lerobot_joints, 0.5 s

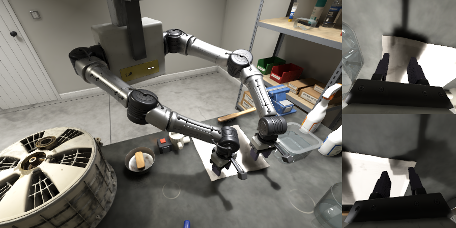R joints 78 -12 -108 36 96 -72 47, 618 85 839, 0 0 -100, 3 -100 0, 42. L joints 82 28 -110 56 98 -67 8, 662 274 839, 0 0 -100, -33 -94 0, 43. Torso joints 337. Base. Camera 870 -283 1468, -68 39 -63, 53 85 -5
{"right_j1.pos": 78.3, "right_j2.pos": -12.2, "right_j3.pos": -108.4, "right_j4.pos": 35.7, "right_j5.pos": 96.1, "right_j6.pos": -71.7, "right_j7.pos": 46.9, "right_grip.pos": 45, "left_j1.pos": 82.1, "left_j2.pos": 28.0, "left_j3.pos": -109.8, "left_j4.pos": 55.6, "left_j5.pos": 97.9, "left_j6.pos": -66.5, "left_j7.pos": 7.7, "left_grip.pos": 45, "t1.pos": 336.6, "forward.pos": 0.0, "left.pos": 0.0, "turn_left.pos": 0.0}

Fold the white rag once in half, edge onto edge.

{"right_j1.pos": 82.7, "right_j2.pos": -7.0, "right_j3.pos": -110.1, "right_j4.pos": 52.2, "right_j5.pos": 96.4, "right_j6.pos": -70.5, "right_j7.pos": 41.5, "right_grip.pos": 45, "left_j1.pos": 85.7, "left_j2.pos": 33.6, "left_j3.pos": -111.7, "left_j4.pos": 65.8, "left_j5.pos": 96.8, "left_j6.pos": -66.5, "left_j7.pos": 31.9, "left_grip.pos": 45, "t1.pos": 335.9, "forward.pos": -0.2, "left.pos": 0.1, "turn_left.pos": 0.0}
